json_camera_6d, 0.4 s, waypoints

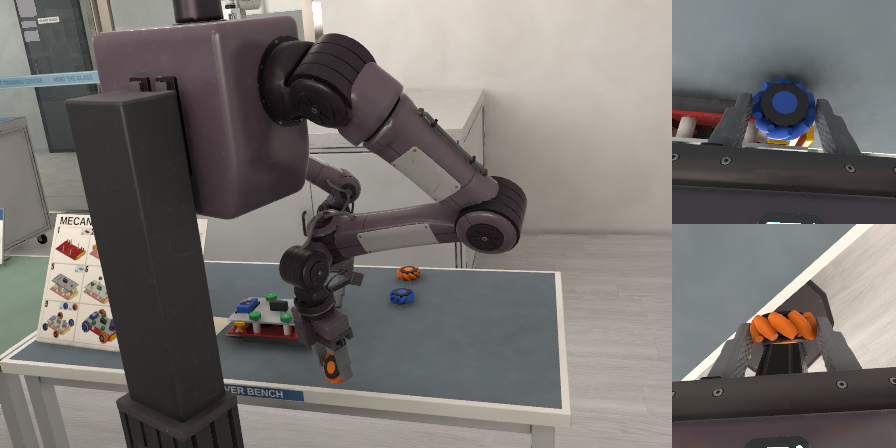R -3 255 1167, 23 87 43, 61 21 -76, 58. L -26 179 1496, -10 96 -26, 95 2 -30, 58. Base. Camera 1482, -9 -94 -32
{"right": {"position": [-0.003, 0.255, 1.167], "rotation": [0.758, -0.439, 0.482, 0.609, 0.212, -0.765], "gripper": 0.058}, "left": {"position": [-0.026, 0.179, 1.496], "rotation": [0.281, 0.281, 0.918, 0.954, 0.019, -0.298], "gripper": 0.058}, "base": [0.000, 0.000, 0.000]}

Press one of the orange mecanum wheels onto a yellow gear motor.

{"right": {"position": [-0.057, 0.229, 1.254], "rotation": [0.428, -0.664, 0.614, 0.861, 0.094, -0.499], "gripper": 0.049}, "left": {"position": [-0.027, 0.185, 1.500], "rotation": [0.288, 0.265, 0.920, 0.953, 0.014, -0.302], "gripper": 0.049}, "base": [0.000, 0.000, 0.000]}
